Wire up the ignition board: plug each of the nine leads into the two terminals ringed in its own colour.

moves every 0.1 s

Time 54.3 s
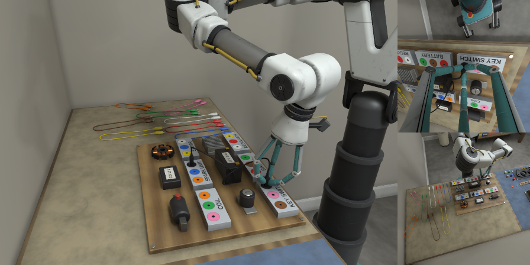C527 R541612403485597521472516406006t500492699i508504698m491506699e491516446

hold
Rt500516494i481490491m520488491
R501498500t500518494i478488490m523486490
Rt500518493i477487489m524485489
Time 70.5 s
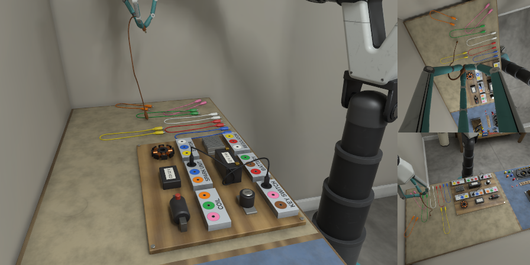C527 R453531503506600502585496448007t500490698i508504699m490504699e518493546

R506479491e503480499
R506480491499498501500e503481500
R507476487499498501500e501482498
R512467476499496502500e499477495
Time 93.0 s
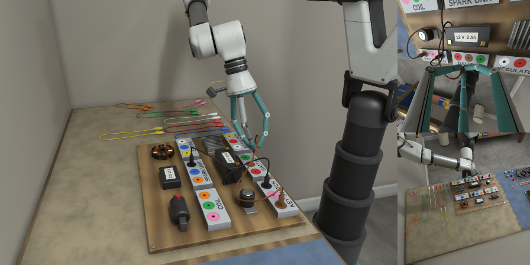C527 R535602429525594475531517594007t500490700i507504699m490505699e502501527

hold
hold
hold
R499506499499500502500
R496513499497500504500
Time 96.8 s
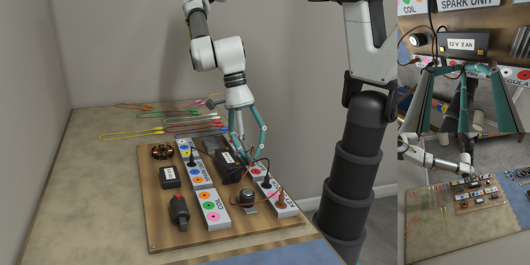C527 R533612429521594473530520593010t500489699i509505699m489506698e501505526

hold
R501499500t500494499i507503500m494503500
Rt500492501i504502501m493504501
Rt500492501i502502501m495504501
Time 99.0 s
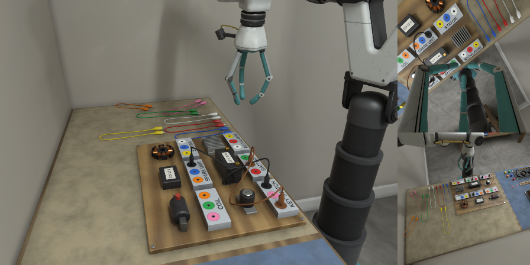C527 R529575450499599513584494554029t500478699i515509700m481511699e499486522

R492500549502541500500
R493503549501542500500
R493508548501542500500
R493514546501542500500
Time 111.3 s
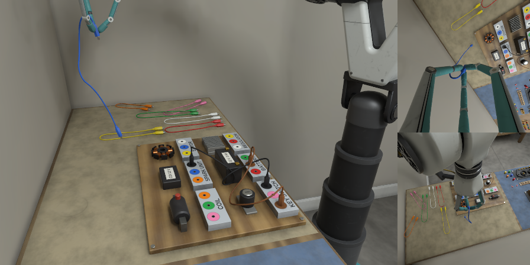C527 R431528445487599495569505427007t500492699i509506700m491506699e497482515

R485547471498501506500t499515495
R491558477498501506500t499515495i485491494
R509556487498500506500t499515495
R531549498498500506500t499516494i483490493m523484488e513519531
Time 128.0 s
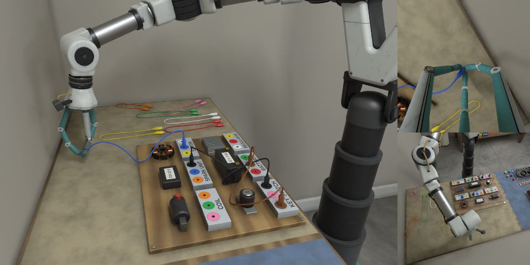C527 R411614442485599498440493580011t500488700i509506699m490509699e489514495

Rt500502500i499496501
Rt500504499m501497500
Rt500505498m502496500
Rm503495499
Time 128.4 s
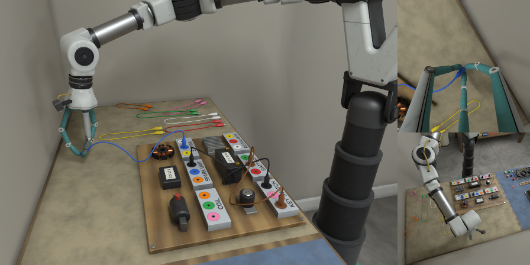C527 R411614442485599498440493580010t500488700i510504700m489506700e489514495

hold
hold
R504493500t500505498i491496496m509496496
R506488501t500511496i484492493m515492494
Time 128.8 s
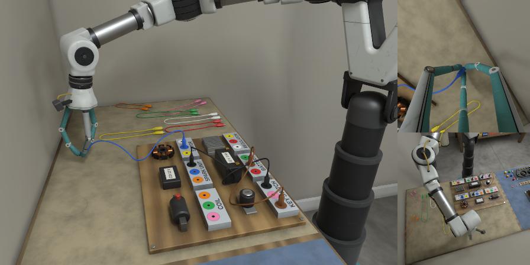C527 R411614441485599498440493579009t500489699i509504700m490505700e489513496

R508483501t500514495i480490491m519490492
R509483501m518489492
R508487500i482490492
hold
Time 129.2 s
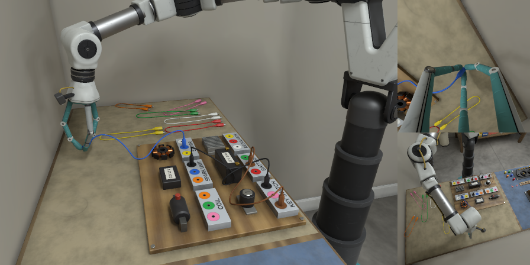C527 R413610442485599498440493579007t500490699i508504699m491505700e490511499

hold
hold
hold
R497504499
R492510499
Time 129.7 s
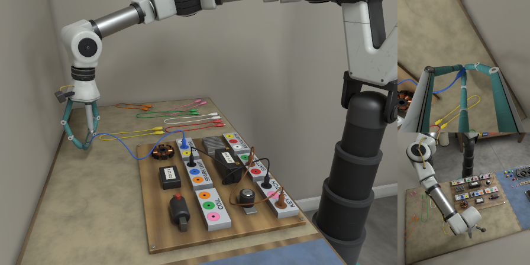C527 R413609442485599498440493580007t500490699i508504699m491505700e490511499

R489516498
R488517498
R491515498
R493511500
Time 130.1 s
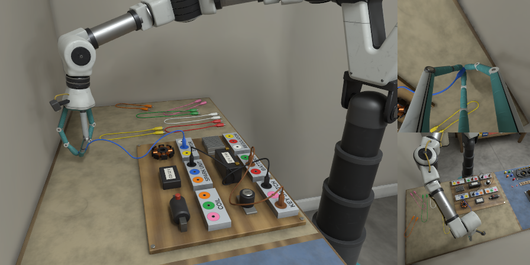C527 R409615441485599498440493580007t500490699i508504699m491505700e489515493

hold
R499502500
hold
hold
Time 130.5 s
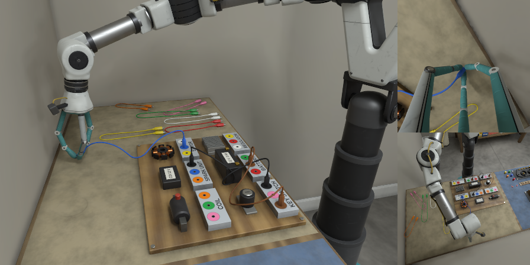C527 R407617441485599498440493580007t500490699i508504699m491505700e489516492

Rt500513495i483489492m517488492
hold
Rt500496499i505503500m495503499
Ri504503499m496503499
Rt500496499
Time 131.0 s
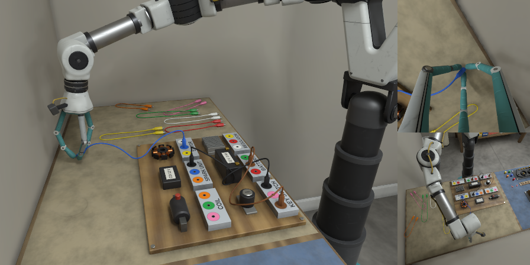C527 R407617441485599498440493580014t500487698i511506699m487507699e489516491

Rt500494500i506504500m494504500
Rt500492501i503502501m493504501
Rm495503501
hold
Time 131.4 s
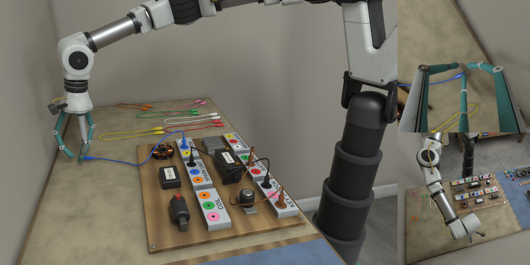C527 R407617441485599498440493580027t500479699i515508699m481511699e489516491

Rt500499501
Ri500501500
hold
hold
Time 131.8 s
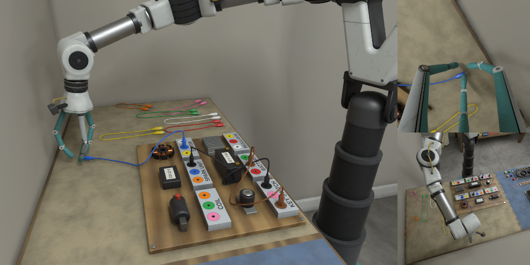C527 R407617441485599498440493580028t500478700i515509700m481511700e489516491

R505491500
R508485501
R511482501
R513485502
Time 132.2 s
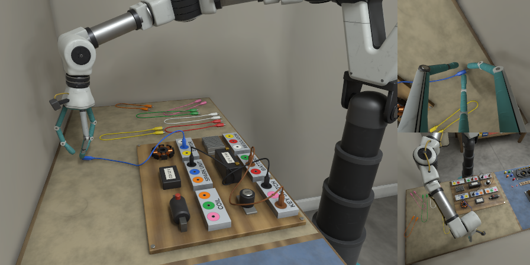C527 R409613442485599498440493580028t500478700i515509700m481511700e489514494

R511490501
R507494501
R504497500501501499500
hold
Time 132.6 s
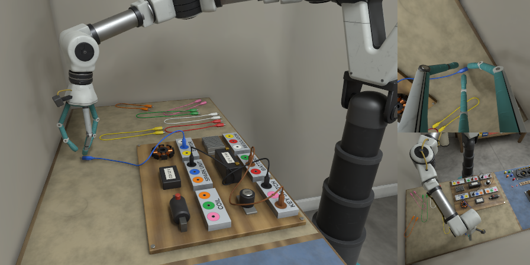C527 R411612442485599498440493580028t500478700i515509700m481511700e489512497

R502498499
R502498500500500500500
hold
hold
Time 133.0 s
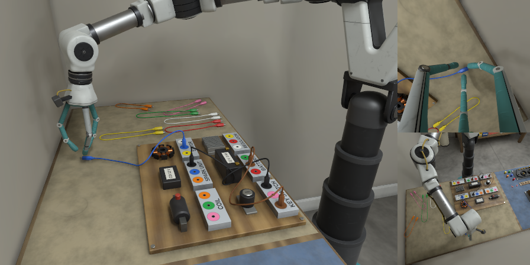C527 R411612442486599498440493580028t500478700i515509700m481511700e489512496

R503503504500505500500
R505509509500511500500
R506514513500515501500
R506516513500514501500
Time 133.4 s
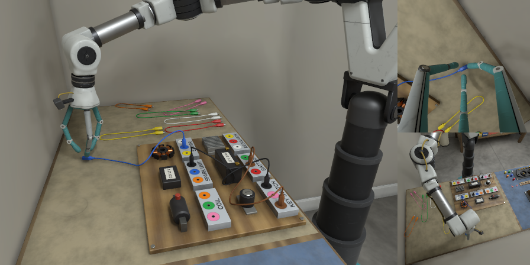C527 R412615445485599500450493586028t500478700i515509700m481511700e490513498

R505515509500510501500
R504513505
R502510502
R502506500
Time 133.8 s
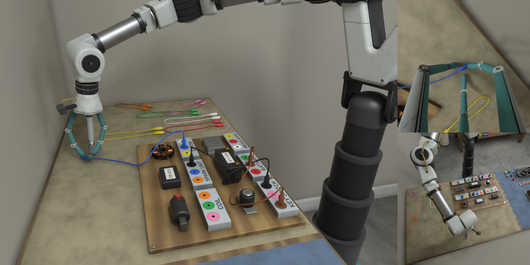C527 R413620447485599501456492589028t500478700i515509699m481511700e490515498

R500503499
R500503500i501500501
R498504500i502500501
R498503500
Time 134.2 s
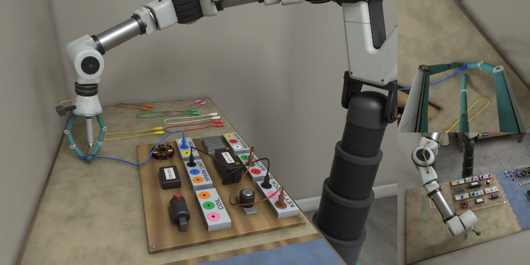C527 R412621447485599501456492589028t500478700i516508699m481511700e490516497

R499502500
hold
hold
hold
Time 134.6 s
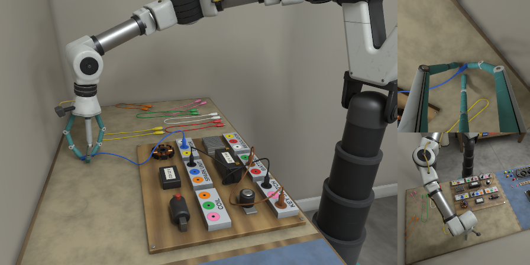C527 R411621447484599501456492589029t500478700i517509700m481511700e490516496

Rt500504500m504497500
Rt500503501m503498501
hold
Rt500502501i501500500m503498501
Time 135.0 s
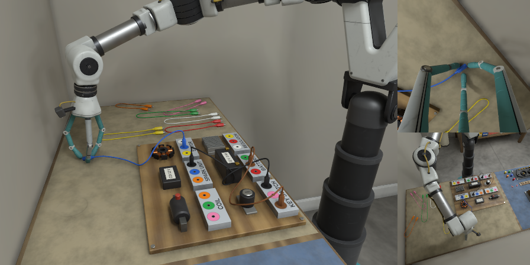C527 R412621447485599501456492589025t500481700i517509700m484510700e490517496

Rt500503501
Rt500504500m503497500
R502500500500500500500t500505500m504497500
Rt500507498m505497499
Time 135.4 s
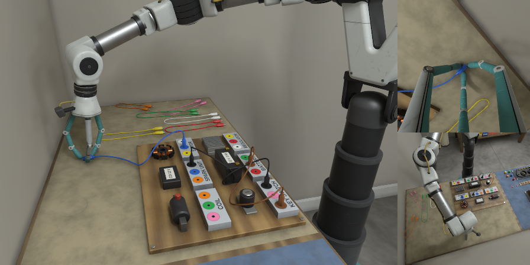C527 R412621447485599501456493589019t500485701i518509700m488507701e490517496

Rt500508498
R501499501t500508498m505498498
Rt500508498m506497498
Ri501500501m506495498
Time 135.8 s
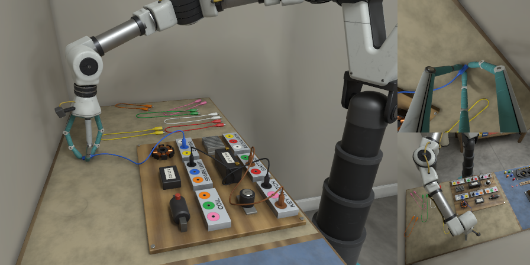C527 R412621447485599501456493589017t500489700i518510700m490509700e490517496

Rt500505498m505492498
Rt500504498m504491497
R502495500t500503498i501500500
R502489500
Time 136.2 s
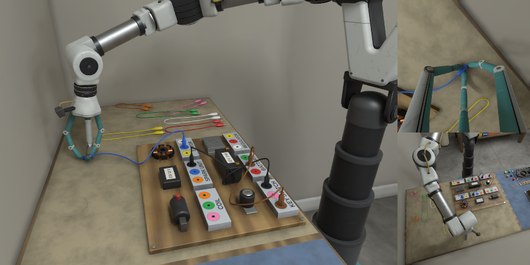C527 R412621447485599501456493589018t500488699i519510701m489507700e490517496

R503483499t500501500
R505478499t500502500e499489504
R505480499t500503500
R504486499t500505499m504495498
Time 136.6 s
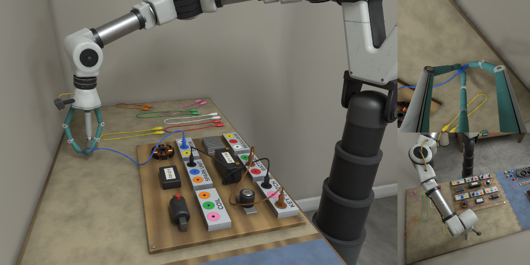C527 R412616447485599501456493589019t500487700i520510701m489505700e490513499

Rt500506499m503496498
Rt500507498m503496499
R502498500
hold
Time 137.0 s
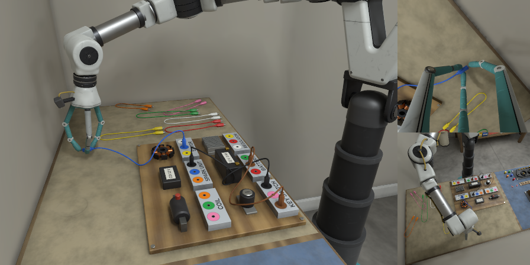C527 R412614447485599501456493589018t500490700i520510701m487506700e490512499

Rt500500499i496499499
Ri494498499
Rt500499499
Ri496498500m503497499
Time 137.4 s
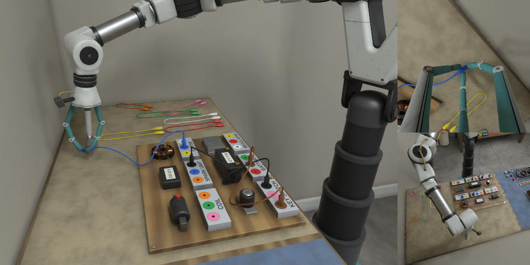C527 R412614447485599501456493589017t500487699i515509700m487505700e490512499

Rt500503500i496498501
Rm502498499
Rt500503501i495498500
hold
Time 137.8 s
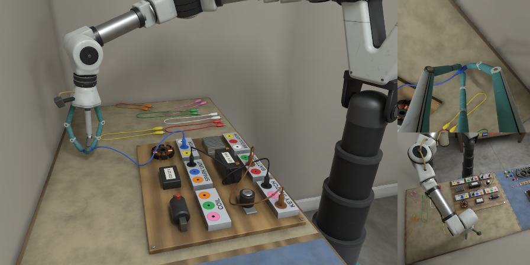C527 R412614447485599501456493589016t500487701i513508701m486505701e490512499

hold
hold
R504493500t500504499i495497498m504501499
R506488499t500509496i489493495m511497496
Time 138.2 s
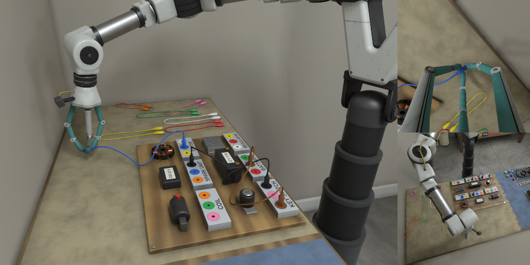C527 R413614447485599501456493589014t500488701i512508701m487506700e490512499

R508483499t500514494i483489492m517493493
R510482499t500516494i481488492m519487492
R508486499i488492495m518485491
Rm517484492
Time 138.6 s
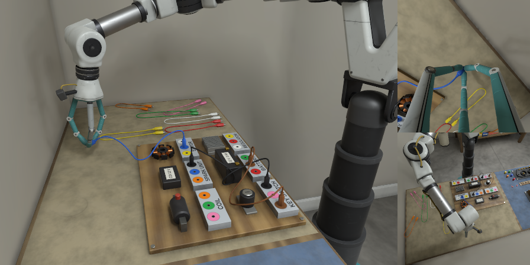C527 R415609447485599501455492589006t500491699i506504698m490507699e491509502

Ri489493496m517484492
Rt500515495m516483492
hold
hold
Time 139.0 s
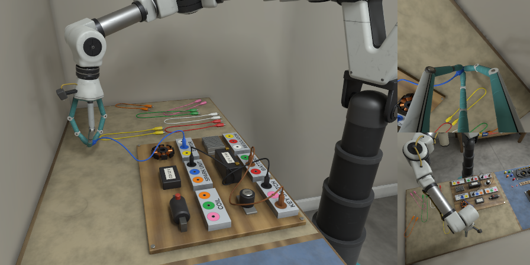C527 R415609447485599501456493589006t500491699i504504699m488504700e491509502

R497504500i492494496m519484490
R492511500
R489516501
R489517501500501500500
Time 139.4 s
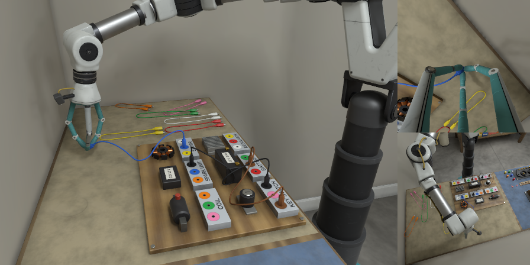C527 R412613447485599501456493589006t500491699i504505698m487504700e490511500

R491514501t499515494i494494497m520484490
R494511501
R497506500
R499502500
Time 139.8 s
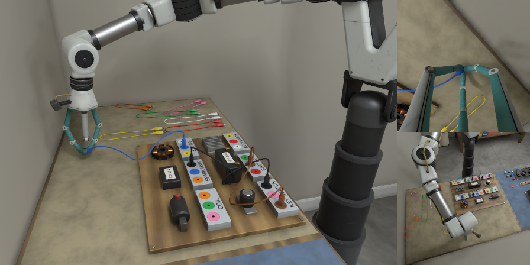C527 R410617447485599501456493590006t500491699i504505698m487504700e490514496

Rt499515495i495495498m520483490
hold
hold
Rt500495499i505503499m494504500
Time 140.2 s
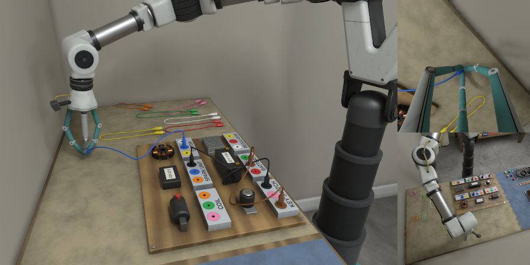C527 R410617447485599501456493590006t500491699i503504698m486503700e490514496

Rt500496498i504503499m496504499
Ri504503499m497505499
Rt500494500i507504501m496505500
Rt500491501i508503501m498503500
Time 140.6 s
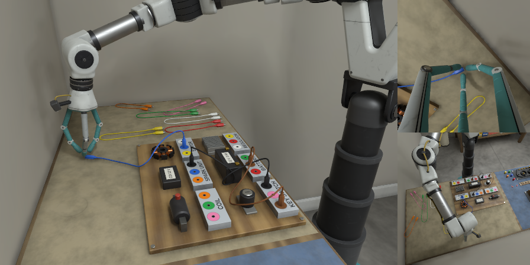C527 R410617447485599501456493590020t500485698i510508698m481509699e490514496

Rt500492502i507502502
Rm500501500
hold
Ri500499500
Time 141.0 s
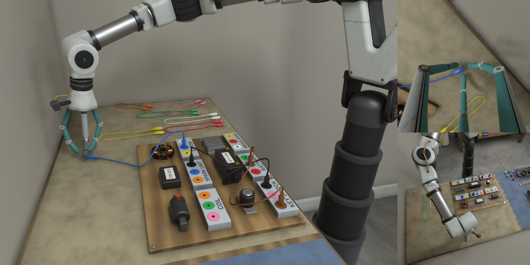C527 R410617447485599501456493590028t500478699i516509699m481511699e490514496

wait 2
R505491499
R508485499
R511482499
R513484499
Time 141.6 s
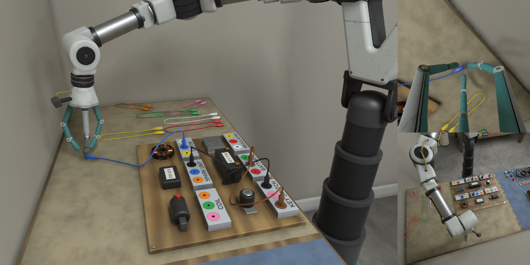C527 R411614447485599501456493590028t500478699i516509699m481511699e490512498

R511490499
hold
hold
hold
hold
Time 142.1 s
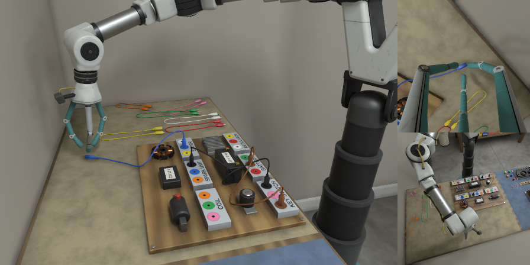C527 R413612447485599501456493590028t500478699i516509699m481511699e490511500

R504507501500502500500
R505515503500504500500
R506521503
R505520503500503500500
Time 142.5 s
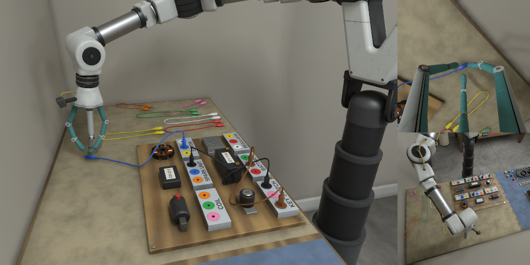C527 R414616448485599501459493591028t500478699i516509699m481511699e490513500

R504514501
R502508500
R501504500
R499503500
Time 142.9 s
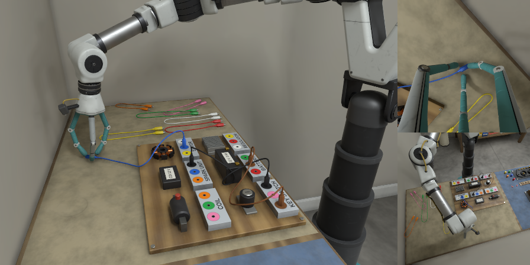C527 R414620448485599501460493592028t500478699i515509699m481511699e491515499

R498503501i500500501
R498503501
Ri500499501
Ri500499501
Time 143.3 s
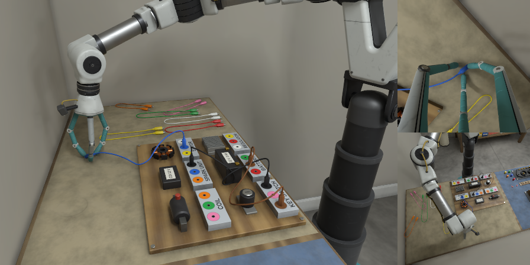C527 R413621448485599501460493592028t500478699i515509699m481511699e490515498

hold
hold
Rt500503501m503498501
Rm503499501
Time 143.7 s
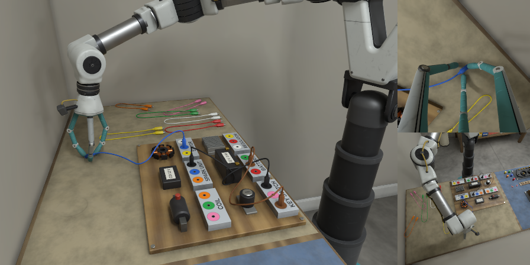C527 R413621448485599501460493592027t500479700i514509699m481510700e490515498

Rt500503501m503498501
Rt500505500m505498500
Rt500505500m505497500
Rt500506499m505497499
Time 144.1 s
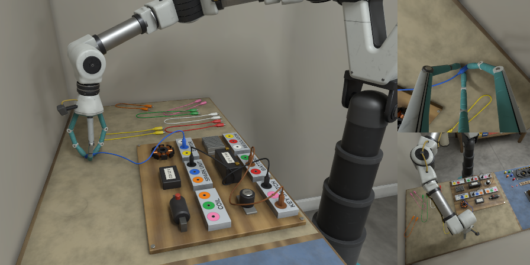C527 R413621448485599501460493592019t500485700i514509699m487508700e490515498

Rt500504499m504498499
Rm503498499
Rt500503500m505497499
Rt500504499m506496498
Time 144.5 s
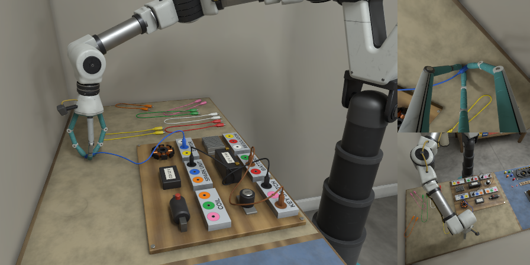C527 R413621448485599501460493592016t500488700i515508699m489507700e490515498

Rt500505499m506496498
Rm506496498
Rt500505499
Rm506495497
R502498500
